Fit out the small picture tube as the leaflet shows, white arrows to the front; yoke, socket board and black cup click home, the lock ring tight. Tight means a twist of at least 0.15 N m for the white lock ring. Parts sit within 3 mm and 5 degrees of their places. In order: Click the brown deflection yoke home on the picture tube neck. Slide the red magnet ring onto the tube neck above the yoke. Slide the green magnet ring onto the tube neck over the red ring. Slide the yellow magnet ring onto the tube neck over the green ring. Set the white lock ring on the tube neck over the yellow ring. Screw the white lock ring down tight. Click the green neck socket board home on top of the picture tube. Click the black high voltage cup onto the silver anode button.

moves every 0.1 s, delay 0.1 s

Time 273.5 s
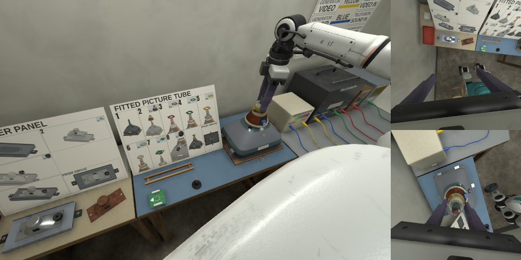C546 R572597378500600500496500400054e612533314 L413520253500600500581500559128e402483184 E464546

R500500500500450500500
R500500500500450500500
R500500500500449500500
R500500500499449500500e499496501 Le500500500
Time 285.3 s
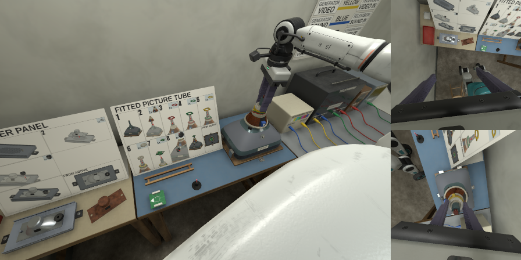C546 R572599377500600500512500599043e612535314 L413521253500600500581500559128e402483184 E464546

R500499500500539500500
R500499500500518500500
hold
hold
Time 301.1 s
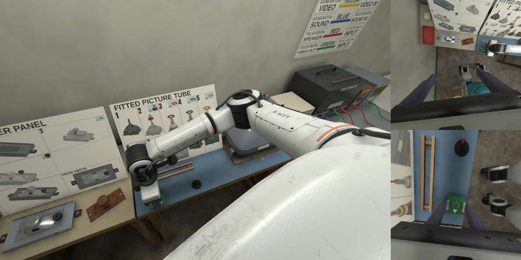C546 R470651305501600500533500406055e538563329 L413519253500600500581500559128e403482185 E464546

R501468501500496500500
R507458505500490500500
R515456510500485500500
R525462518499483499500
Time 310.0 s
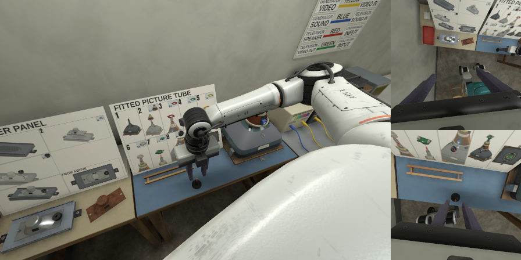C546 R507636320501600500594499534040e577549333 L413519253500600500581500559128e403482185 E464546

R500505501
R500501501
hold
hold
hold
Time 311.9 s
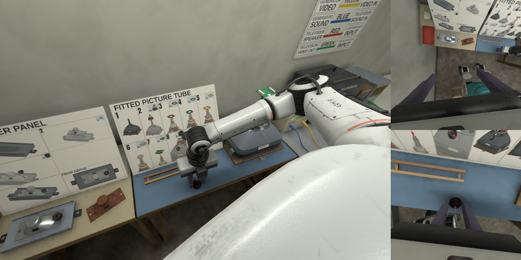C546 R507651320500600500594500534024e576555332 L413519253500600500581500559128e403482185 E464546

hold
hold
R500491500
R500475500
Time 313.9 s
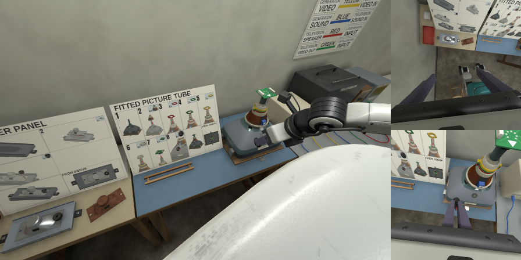C546 R567614345482586547594500535010e634531269 L413520253500600500581499558128e402483184 E464546

R522499519517501506500e500514466
R517500518515500506500e499522471 Le500499501
R512501514512500505500e498523478
R508501509509500503500e498517485
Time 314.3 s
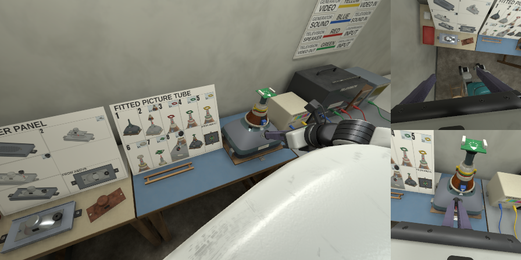C546 R578613354474568569594500535010e634537250 L413519253500600500581500559128e402483185 E464546

R504501504
R502501501501500500500
hold
hold
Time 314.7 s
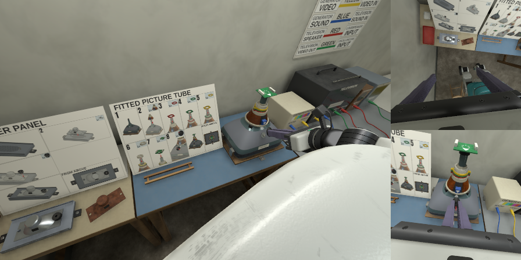C546 R580613356473563573594500535010e634539248 L413519253500600500581500558128e403482185 E464546

hold
hold
R499509501
R499517503
R499518506
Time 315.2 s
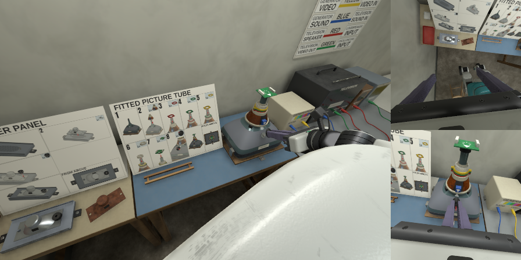C546 R580616356473563573594500535010e634541249 L413519253500600500581499559128e403482185 E464546

R498515508
R498511507500500500500
R498507506
R498504505
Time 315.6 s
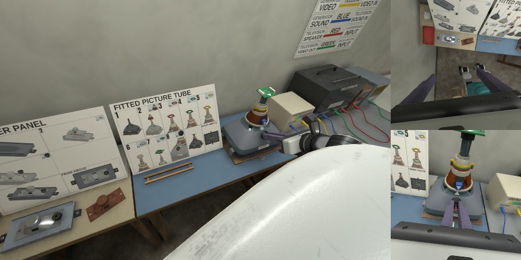C546 R579622359473563573594500535013e633547252 L413519253500600500581499559128e403482185 E464546

R498503504
R499502503
hold
hold
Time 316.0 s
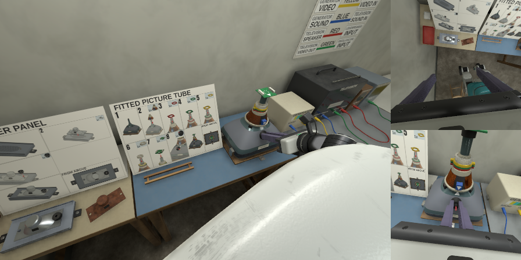C546 R578623360473563573594500535015e633549254 L413519253500600500581499559128e403482185 E464546

R500502503
R499503504
R498505506
R498505507
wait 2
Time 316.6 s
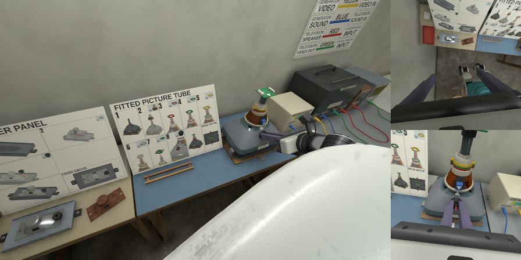C546 R578623361473562573594500535015e633550255 L413519253500600501581499559128e403482185 E464546

R499503504
R500501502
R501499500
R501497498
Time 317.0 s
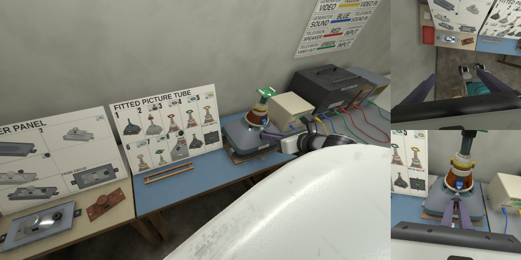C546 R579623360473562573594500535015e633549253 L413519253500600500581500559128e403482185 E464546

hold
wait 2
R501497498500500500540
R501497498500500500540
R501497498500501500540
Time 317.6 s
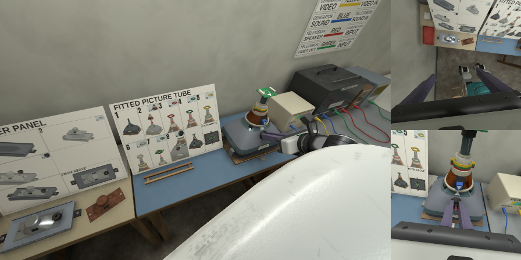C546 R578623360472562573594500535015e633549253 L413519253500600500581500559128e403482184 E464546

R501497498500501500540
R501499498500500500533
hold
hold
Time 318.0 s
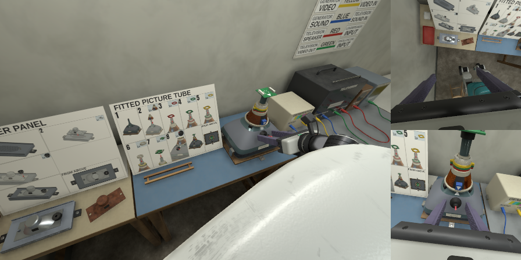C546 R579622360473562573594500535060e633549252 L413519253500600500581500559128e403482185 E464546

hold
R502496495
R505489487
R507482479
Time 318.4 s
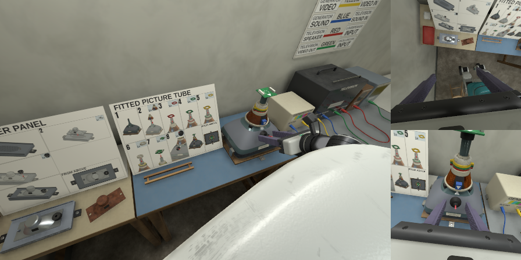C546 R579621358473562573594500535060e633548251 L413519253500600500581500559128e403482185 E464546

R510477473
R510477473
R508480476
R507485483
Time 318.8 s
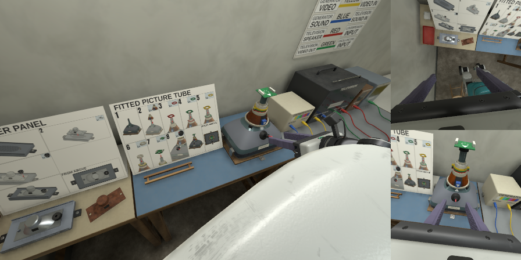C546 R584611347473562573594500535060e632534240 L413519253500600500581500559128e403482185 E464546

R505490489e496474496
R502495494e498481503
Re500492502
hold
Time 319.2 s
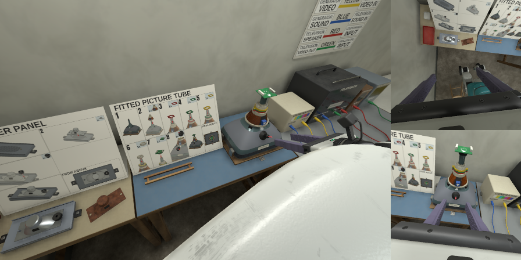C546 R585608342473562573594500535060e630523237 L413519253500600500581500559128e403482185 E464546

R500500500
hold
hold
hold
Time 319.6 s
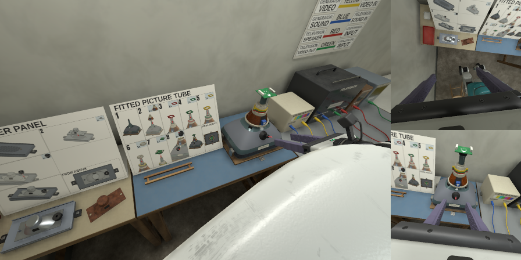C546 R585608342473562573594500535060e630523237 L413520253500600500581500559128e402482185 E464546

hold
hold
hold
hold
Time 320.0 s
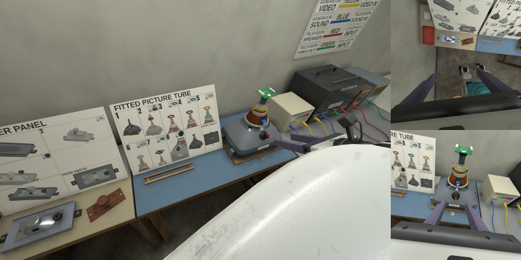C546 R585608342473562573594500535060e630523237 L413519253500600500581500559128e402482185 E464546

done
